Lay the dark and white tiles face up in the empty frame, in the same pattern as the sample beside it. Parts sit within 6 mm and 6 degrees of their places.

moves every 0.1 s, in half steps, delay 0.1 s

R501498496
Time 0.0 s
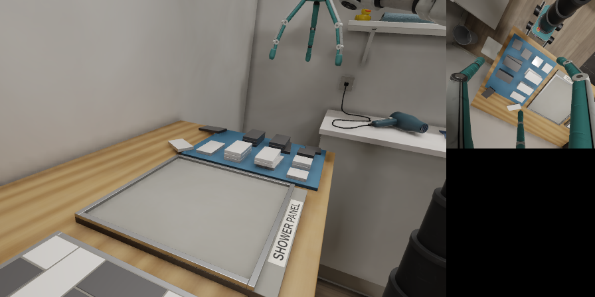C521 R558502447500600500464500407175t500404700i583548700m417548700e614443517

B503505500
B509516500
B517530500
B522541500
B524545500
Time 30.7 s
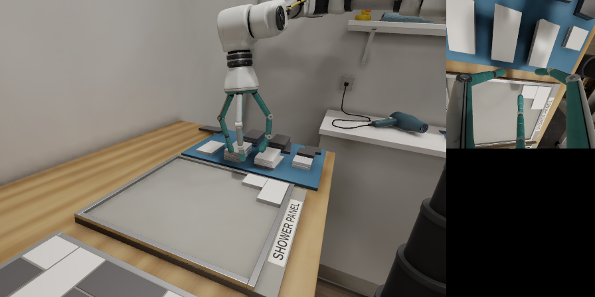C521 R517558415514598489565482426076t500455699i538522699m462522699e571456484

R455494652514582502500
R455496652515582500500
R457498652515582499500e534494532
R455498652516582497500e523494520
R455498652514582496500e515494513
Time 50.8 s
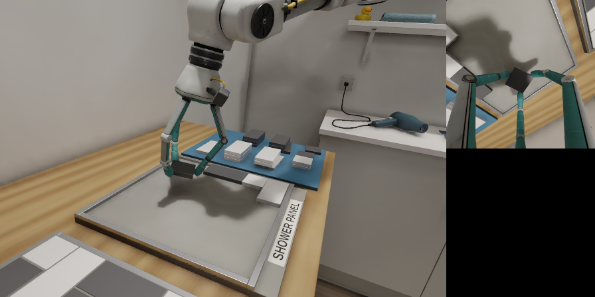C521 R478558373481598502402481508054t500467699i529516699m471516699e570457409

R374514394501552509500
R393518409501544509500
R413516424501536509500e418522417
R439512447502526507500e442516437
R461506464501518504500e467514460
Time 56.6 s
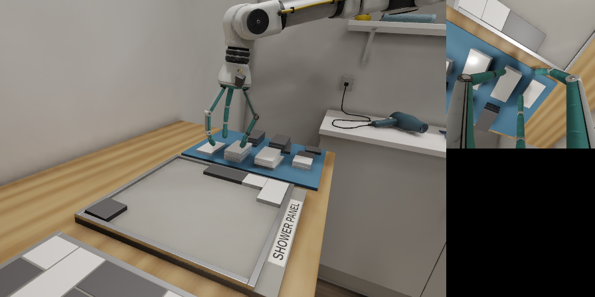C521 R511558429498600500409498541076t500455700i538522700m462522700e601459422

R533500540
hold
hold
hold
hold
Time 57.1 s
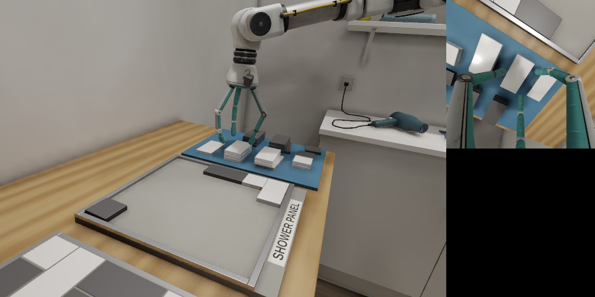C521 R515559435500600500409500541076t500455700i538522700m462522700e603459423

R503496497500500500500
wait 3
R501506496e500516500
R503516497
R503528497498500499500
R503530497
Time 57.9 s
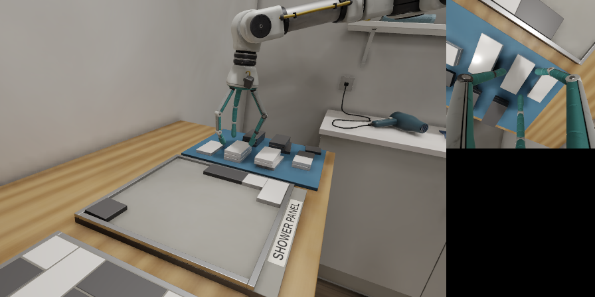C521 R515561434500600500409500541076t500455700i538522700m462522700e603461423

R501524496
R501516496
R501508498
hold
hold
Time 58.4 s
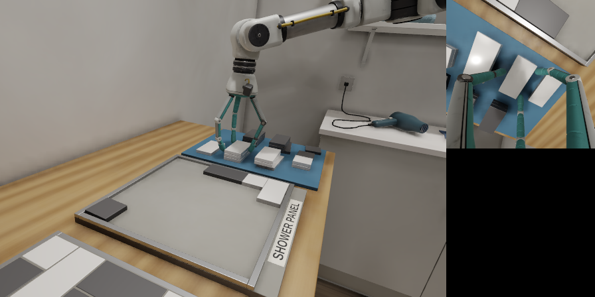C521 R515565434500600499409500541076t500455700i538522700m462522700e602463422

R501498496t500503500i497499500m503499500
Rt500505500i495498500m504497500
Rt500505500m504497500
Rt500505500i496498500m504498500
Rt500505499i495497499m506497499
Rt500506499i493495499m507496499
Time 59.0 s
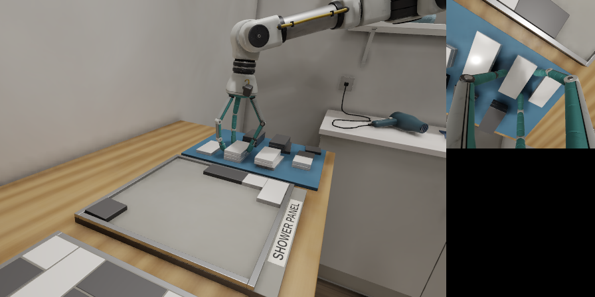C521 R515565434500600499409500541066t500460700i534520700m466520700e602463422

Rt500507499i493494499m507494499
Rt500508499
Rt500507499i496495499m504495499
Rm503495499
hold
Ri498495499m502494499
hold
R501494496
R502486488
R500476473501500498500
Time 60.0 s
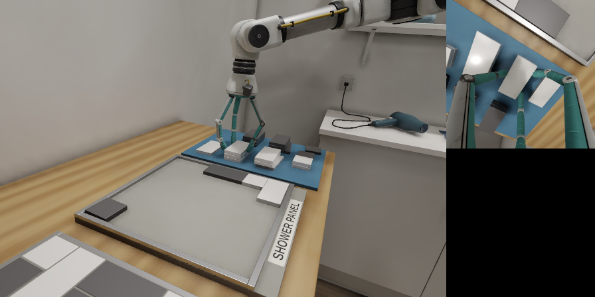C521 R515565434500600499409500541061t500461700i530519699m469518699e602463422

R499464443
R497458413499500496500
R496462377498500493500e482484496
R495470353497500491500e468486494
R494482336495500490500i499494499m501494499e455490490
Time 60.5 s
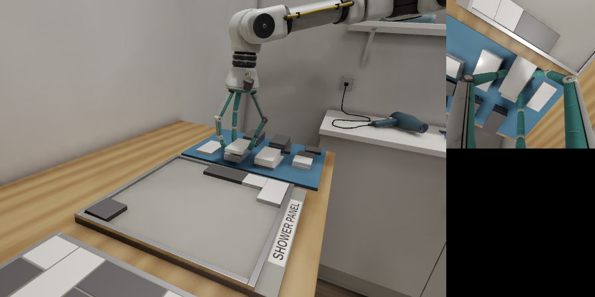C521 R514559421502600499409502541061t500461700i530519699m469518699e601460422

R494490328495500490500e447496487
R495494326495500490500e438498482
R495494326495500490500e431498478
R496496324495498490500e421500470
R496498324495498490500e417498465
